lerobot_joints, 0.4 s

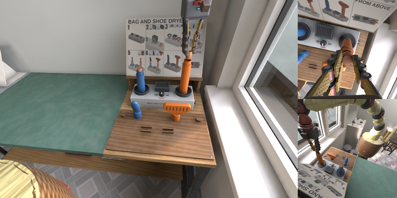R joints 19 48 10 45 0 77 -52, 786 -258 275, 0 0 -100, 54 -84 0, 23. Torso joints 271. Base. Camera 182 -359 517, 67 34 -66, 42 -91 -5
{"j1.pos": 18.9, "j2.pos": 48.0, "j3.pos": 9.6, "j4.pos": 44.9, "j5.pos": -0.1, "j6.pos": 77.1, "j7.pos": -51.8, "grip.pos": 17, "t1.pos": 271.2, "forward.pos": 0.0, "left.pos": 0.0, "turn_left.pos": 0.0}

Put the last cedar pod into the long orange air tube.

{"j1.pos": 18.9, "j2.pos": 48.3, "j3.pos": 9.5, "j4.pos": 44.6, "j5.pos": -0.1, "j6.pos": 77.2, "j7.pos": -51.8, "grip.pos": 11, "t1.pos": 271.2, "forward.pos": 0.2, "left.pos": 0.0, "turn_left.pos": 0.0}
